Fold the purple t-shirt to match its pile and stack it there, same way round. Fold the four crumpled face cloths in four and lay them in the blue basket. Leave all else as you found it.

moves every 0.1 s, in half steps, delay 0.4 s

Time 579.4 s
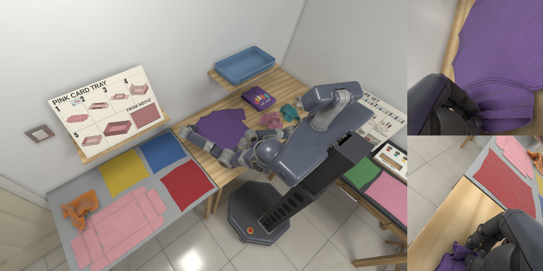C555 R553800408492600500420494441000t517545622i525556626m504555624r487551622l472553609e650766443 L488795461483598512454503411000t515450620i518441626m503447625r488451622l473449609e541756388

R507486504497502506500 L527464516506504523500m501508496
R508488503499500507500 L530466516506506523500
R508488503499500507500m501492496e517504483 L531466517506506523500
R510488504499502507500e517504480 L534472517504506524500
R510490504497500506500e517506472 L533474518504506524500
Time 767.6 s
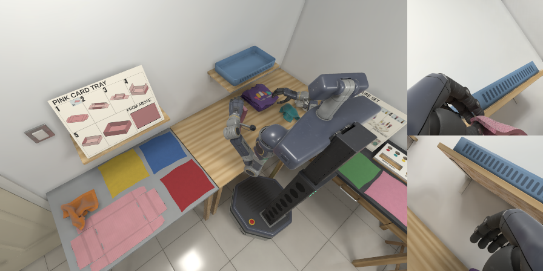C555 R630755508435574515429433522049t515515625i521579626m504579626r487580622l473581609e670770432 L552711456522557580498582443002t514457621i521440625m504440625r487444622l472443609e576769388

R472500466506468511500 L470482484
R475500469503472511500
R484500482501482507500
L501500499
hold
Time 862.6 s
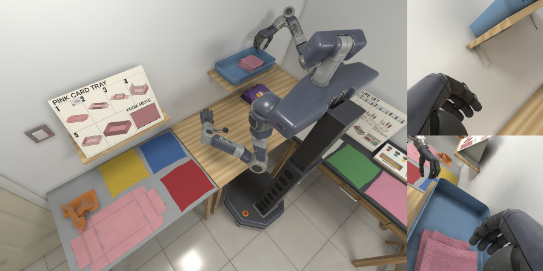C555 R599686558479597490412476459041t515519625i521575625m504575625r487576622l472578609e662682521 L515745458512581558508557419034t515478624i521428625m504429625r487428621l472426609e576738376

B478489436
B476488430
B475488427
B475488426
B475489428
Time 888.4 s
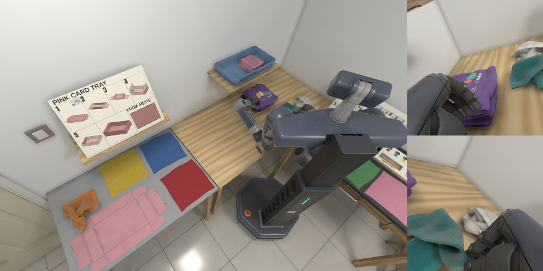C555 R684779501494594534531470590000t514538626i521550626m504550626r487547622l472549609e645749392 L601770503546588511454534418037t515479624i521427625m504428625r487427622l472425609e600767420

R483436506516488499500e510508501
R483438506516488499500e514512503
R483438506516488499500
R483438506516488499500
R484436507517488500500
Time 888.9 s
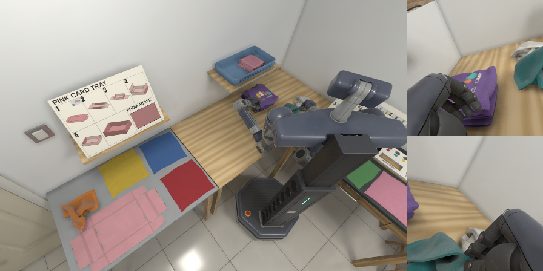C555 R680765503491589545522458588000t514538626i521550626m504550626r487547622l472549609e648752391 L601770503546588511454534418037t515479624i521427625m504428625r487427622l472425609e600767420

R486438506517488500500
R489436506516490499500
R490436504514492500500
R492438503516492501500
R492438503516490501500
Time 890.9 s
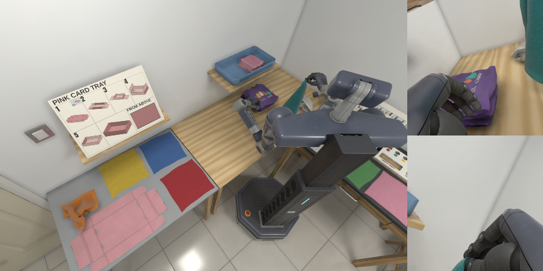C555 R669710510474563574499424565000t514539626i521550626m504550626r487547622l472549609e635736414 L601770503546588511454534418037t515479624i521427625m504428625r487427622l472425609e600767419

hold
hold
hold
hold
hold
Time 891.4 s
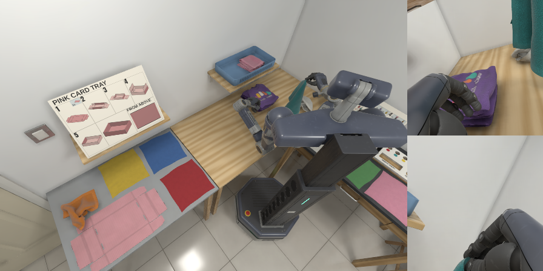C555 R669710510474563574499424565000t514538626i521550626m504550626r487547622l472549609e635736414 L601770503546588511454534418037t515479624i521427625m504428625r487427622l472425609e600767419

hold
hold
hold
hold
hold
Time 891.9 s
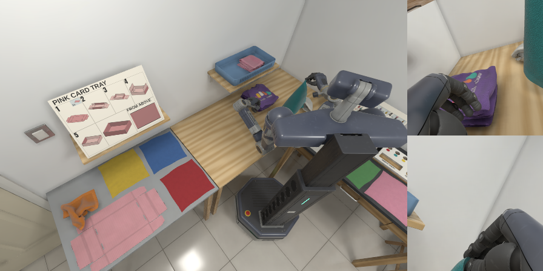C555 R669710510474563574499424565000t514538626i521550626m504550626r487547622l472549609e635736414 L601770503546588511454534418037t515479624i521427625m504428625r487427622l472425609e600767419

hold
hold
hold
hold
hold
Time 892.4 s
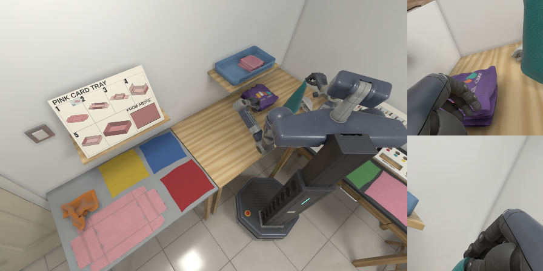C555 R669710510474563574499424565000t514538626i521550626m504550626r487547622l472549609e635736414 L601770503546588511454534418037t515479624i521427625m504428625r487427622l472425609e600767419

hold
hold
hold
hold
hold
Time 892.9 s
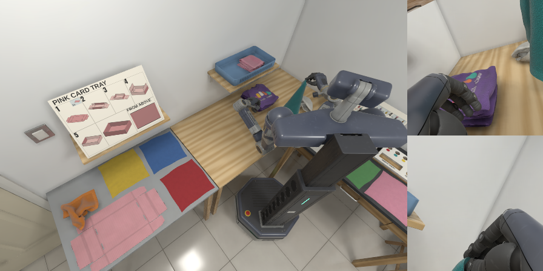C555 R669710510474563574499424565000t514538626i521550626m504550626r487547622l472549609e635736414 L601770503546588511454534418037t515479624i521427625m504428625r487427622l472425609e600767419

hold
hold
hold
hold
hold
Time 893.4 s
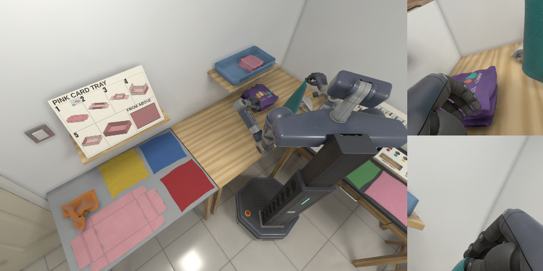C555 R669710510474563574499424565000t514538626i521550626m504550626r487547622l472549609e635736414 L601770503546588511454534418037t515479624i521427625m504428625r487427622l472425609e600767419

hold
hold
hold
hold
hold
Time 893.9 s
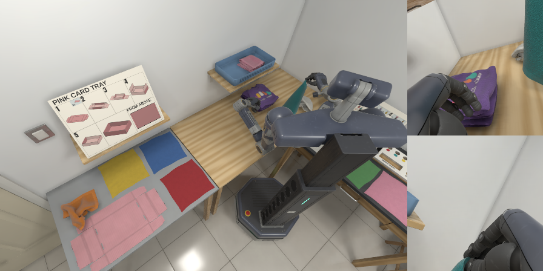C555 R669710510474563574499424565000t514538626i521550626m504550626r487547622l472549609e635736414 L601770503546588511454534418037t515479624i521427625m504428625r487427622l472425609e600767419

hold
hold
hold
hold
hold
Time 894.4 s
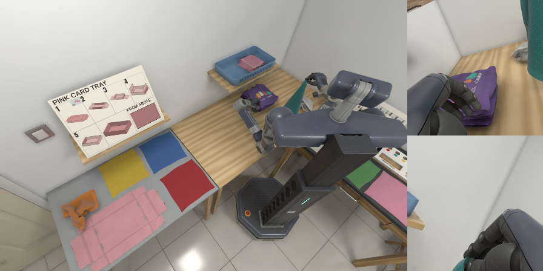C555 R669710510474563574499424565000t514538626i521550626m504550626r487547622l472549609e635736414 L601770503546588511454534418037t515479624i521427625m504428625r487427622l472425609e600767419

B499500505
B497501515
B495501529
R499498496501500499500 B493501542
B491502554
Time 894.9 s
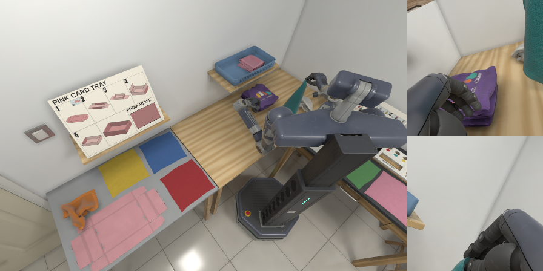C555 R669710510474563573499424565000t514538626i521550626m504550626r487547622l472549609e635736414 L601770503546588511454534418037t515479624i521427625m504428625r487427622l472425609e600767419

B489502563
B487502569
B487502572
B487502573
B487501571
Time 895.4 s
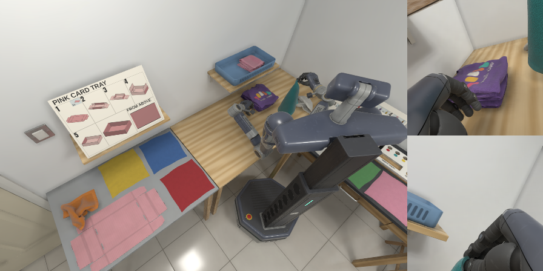C555 R645710509462563568487424563000t514538626i521550626m504550626r487547622l472549609e629737407 L579770489543588519469534411037t515479624i521427625m504428625r487427622l472425609e593767407

B488501567
B490502560
B491502550
B493501538
B495500525
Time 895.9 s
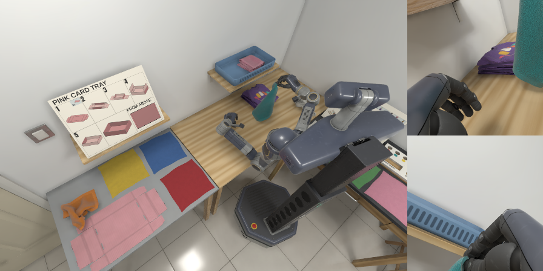C555 R613710499447563557472424558000t514539626i521550626m504550626r487547622l472549609e622737395 L554770464537588529492534406037t515479624i521427625m504428625r487427622l472425609e588767385

B498500512
hold
hold
hold
hold
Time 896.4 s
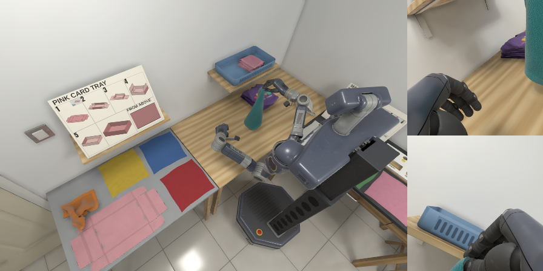C555 R596710489439563548464423553000t514539626i521550626m504550626r487547622l472549609e620737389 L542770445532588535507534406037t515479624i521427625m504428625r487427622l472425609e587767375

hold
hold
hold
hold
hold
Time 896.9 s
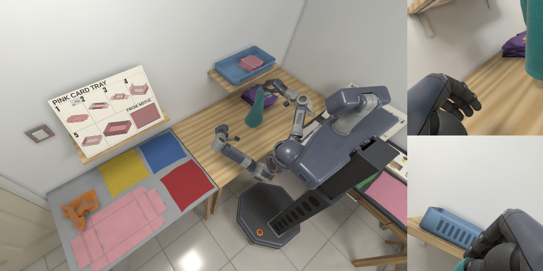C555 R596710489439563548464423553000t514539626i521550626m504550626r487547622l472549609e620737389 L542770446532588534506534406037t515479624i521427625m504428625r487427622l472425609e587767375

hold
hold
hold
hold
hold
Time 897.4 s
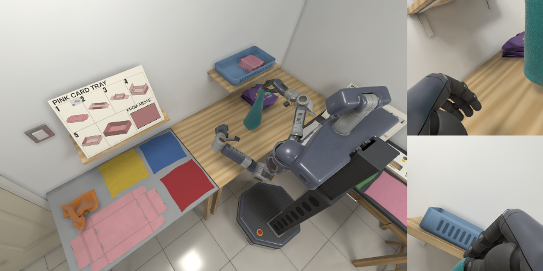C555 R596710489439563548464424553000t514539626i521550626m504550626r487547622l472549609e620737389 L542770446532588534506534406037t515479624i521427625m504428625r487427622l472425609e587767375

hold
hold
hold
hold
hold
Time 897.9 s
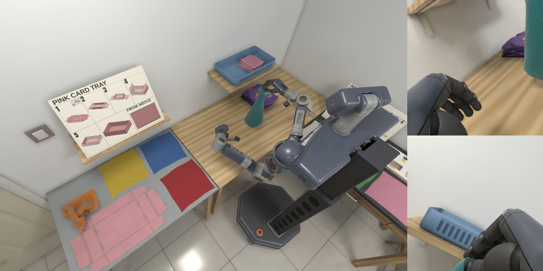C555 R596710489439563548464424553000t514539626i521550626m504550626r487547622l472549609e620737389 L542770446532588534506534406037t515479624i521427625m504428625r487427622l472425609e587767375

hold
hold
hold
hold
hold
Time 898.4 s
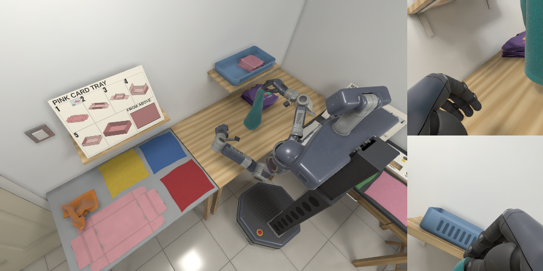C555 R596710489439563548464424553000t514539626i521550626m504550626r487547622l472549609e620737389 L542770446532588534506534406037t515479624i521427625m504428625r487427622l472425609e587767375

hold
hold
hold
hold
hold
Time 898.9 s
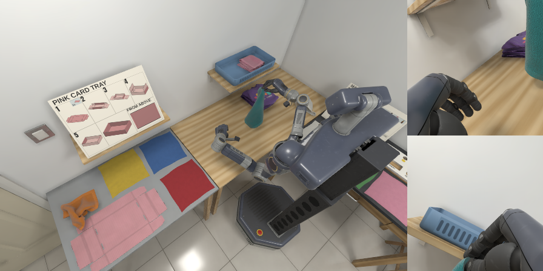C555 R596710489439563548464424553000t514539626i521550626m504550626r487547622l472549609e620737389 L542770446532588534506534406037t515479624i521427625m504428625r487427622l472425609e587767375

hold
hold
hold
hold
hold
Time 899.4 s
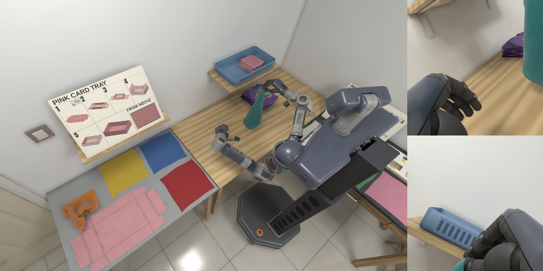C555 R596710489439563548464424553000t514539626i521550626m504550626r487547622l472549609e620737389 L542770446532588534506534406037t515479624i521427625m504428625r487427622l472425609e587767375

hold
hold
hold
hold
hold
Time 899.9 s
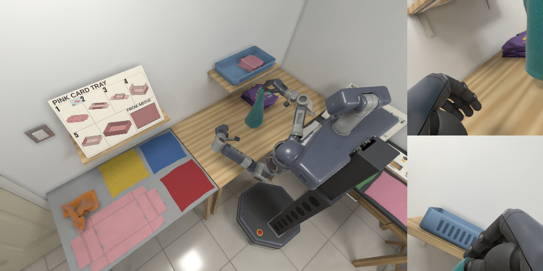C555 R596710489439563548464424553000t514539626i521550626m504550626r487547622l472549609e620737389 L542770446532588534506534406037t515479624i521427625m504428625r487427622l472425609e587767375

hold
hold
hold
hold
hold
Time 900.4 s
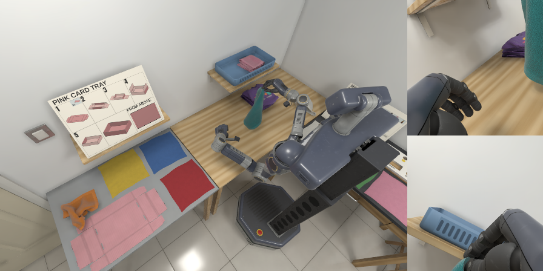C555 R596710489439563548464424553000t514539626i521550626m504550626r487547622l472549609e620737389 L542770446532588534506534406037t515479624i521427625m504428625r487427622l472425609e587767375

hold
hold
hold
hold
hold
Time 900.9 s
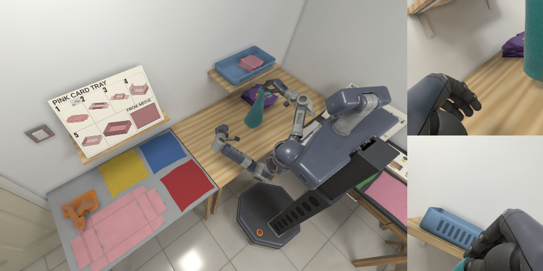C555 R596710489439563548464424553000t514539626i521550626m504550626r487547622l472549609e620737389 L542770446532588534506534406037t515479624i521427625m504428625r487427622l472425609e587767375

hold
hold
hold
hold
hold
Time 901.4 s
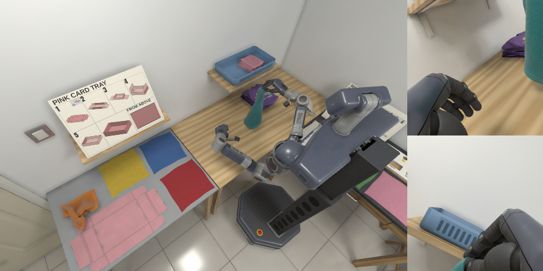C555 R596710489439563548464424553000t514539626i521550626m504550626r487547622l472549609e620737389 L542770446532588534506534406037t515479624i521427625m504428625r487427622l472425609e587767375

hold
hold
hold
hold
hold
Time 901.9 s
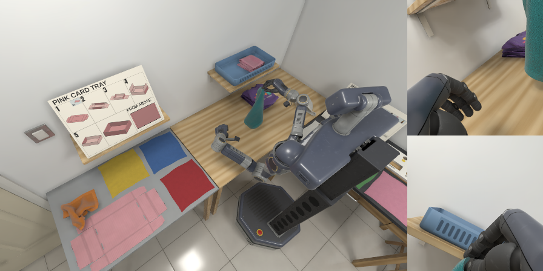C555 R596710489439563548464424553000t514539626i521550626m504550626r487547622l472549609e620737389 L542770446532588534506534406037t515479624i521427625m504428625r487427622l472425609e587767375

hold
hold
hold
hold
hold
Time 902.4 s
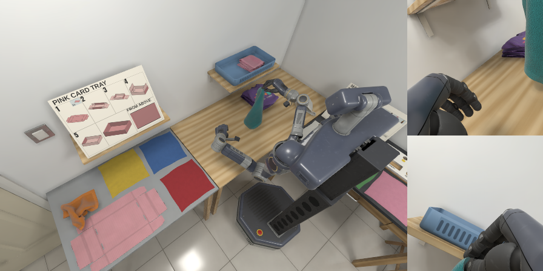C555 R596710489439563548464424553000t514539626i521550626m504550626r487547622l472549609e620737389 L542770446532588534506534406037t515479624i521427625m504428625r487427622l472425609e587767375

hold
hold
hold
R518506499510498507500
R537512497518496513500
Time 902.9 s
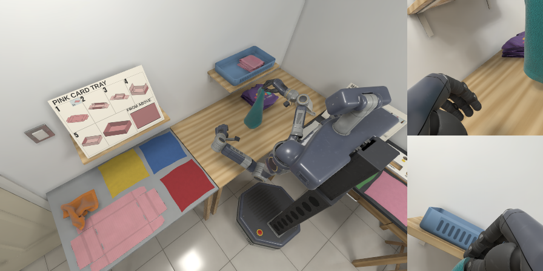C555 R596710489439563548464424553000t514539626i521550626m504550626r487547622l472549609e620737389 L542770446532588534506534406037t515479624i521427625m504428625r487427622l472425609e587767375

R544514496521494516500
R544514499521494516500
R542514497523494517500
R541514496521494518500e581552496
R540514497520494517500e579544497
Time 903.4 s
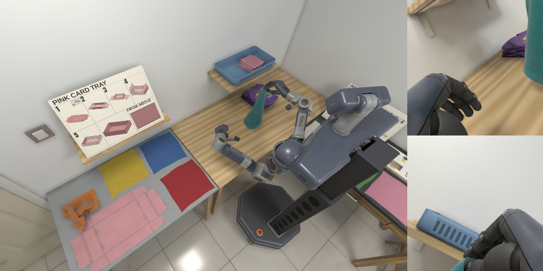C555 R601712489433552553468416543000t514539626i521550626m504550626r487547622l472549609e629747390 L542770446532588534506534406037t515479624i521427625m504428625r487427622l472425609e587767375

R541512499521494516500
R541512499523494517500
R538512496520492517500
R520508489511484508500e533518516
R499502482503476500500e562532528
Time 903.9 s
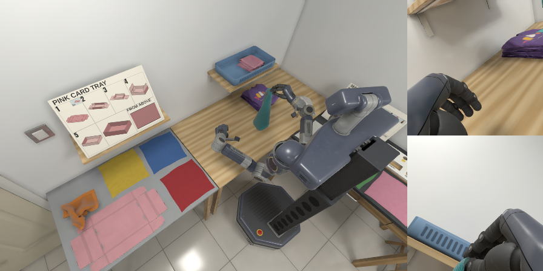C555 R613715489423528558481404521000t514539626i521550626m504550626r487547622l472549609e649760389 L542770446532588534506534406037t515479624i521427625m504428625r487427622l472425609e587767375

R487498479500472497500
R486496477499470496500
R486498477499470496500
R486500477499470496500
R487500476499470496500
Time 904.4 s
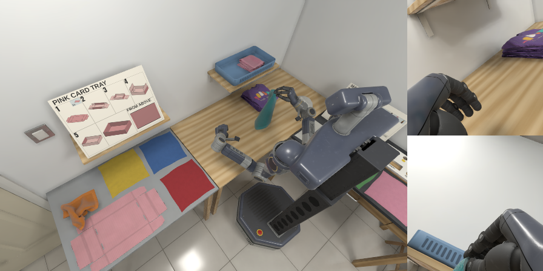C555 R615717485414521546483402512000t514539626i521550626m504550626r487547622l472549609e659765393 L542770446532588534506534406037t515479624i521427625m504428625r487427622l472425609e587767375

R489500477499472496500
R487500479499472496500
R484500479499472496500
R486500477500470497500
R483498480500472494500
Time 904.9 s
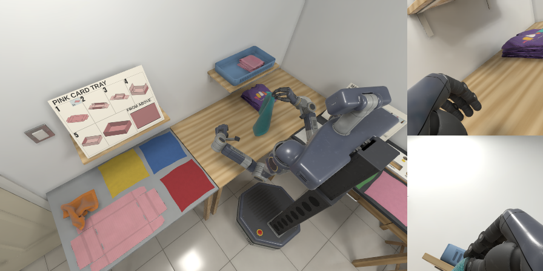C555 R610717478405526517475403507000t514539626i521550625m504550626r487547622l472549609e678770406 L542770446532588534506534406037t515479624i521427625m504428625r487427622l472425609e587767375

R476496493499482484500
R469494503499490476500e564464595
R465492507501494473500e557452602
R462490510503496472500
R463490511500496472500
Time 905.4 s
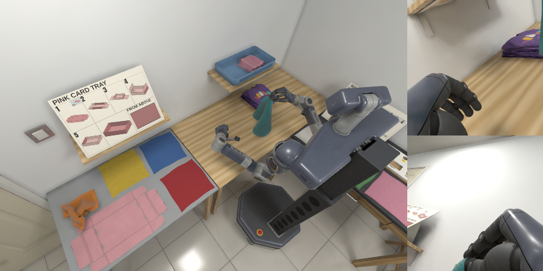C555 R604717474407535495464407502000t514539626i521550625m504550626r487547622l472549609e697766424 L542770446532588534506534406037t515479624i521427625m504428625r487427622l472425609e587767375

R465492510500496472500
R463492508501496473500
R463492508501496473500
R462492510501496470500
R462492510501496470500
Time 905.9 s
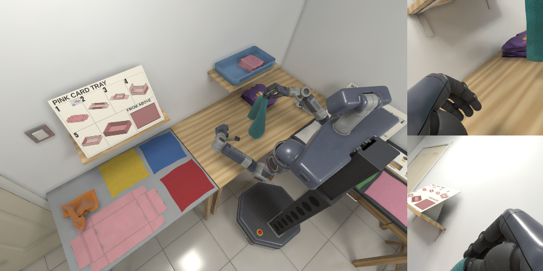C555 R595716476419557491442418499000t514539626i521550625m504550626r487547622l472549609e707751452 L542770446532588534506534406037t515479624i521427625m504428625r487427622l472425609e587767375

R460492508500496472500
R465492507500496475500e467424555
R479494504501498484500
hold
hold
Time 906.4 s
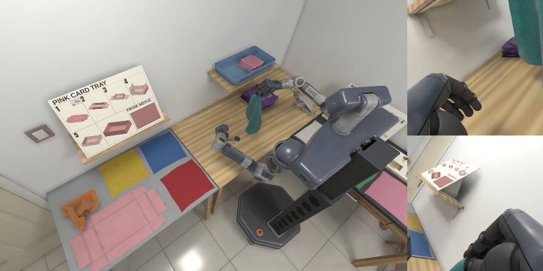C555 R585715480438577488422437496000t514539626i521550625m504550626r487547622l472549609e703730473 L542770446532588534506534406037t515479624i521427625m504428625r487427622l472425609e587767375

hold
hold
hold
hold
hold
